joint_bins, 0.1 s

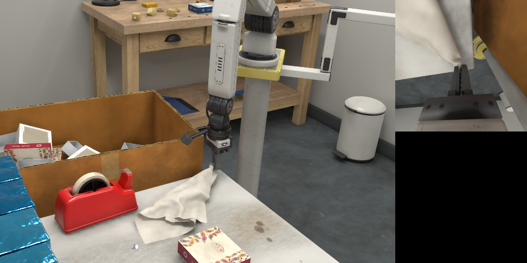R joints 12 54 125 4 1 32, 410 -63 791, 0 0 -100, -75 -66 0, 2. Camera 1634 124 1497, -88 -18 -44, -22 97 5

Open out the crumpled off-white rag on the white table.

128 131 130 130 122 127 5
